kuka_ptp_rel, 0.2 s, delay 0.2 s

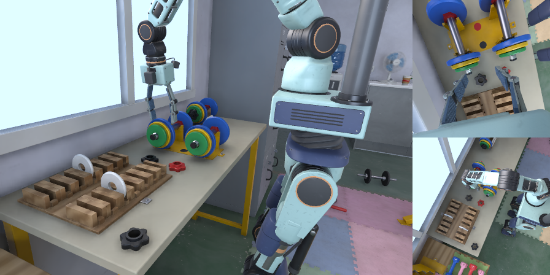R joints -38 42 -34 108 20 41 90, 483 46 154, -4 -17 -99, -100 9 2, 78. Torso joints 441. Base. Camera 25 828 377, 33 -89 -31, -93 -36 5

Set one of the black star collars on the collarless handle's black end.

PTP_REL {A1 -2.14, A2 7.55, A3 0.18, A4 -5.81, A5 -0.34, A6 1.52, A7 5.31}
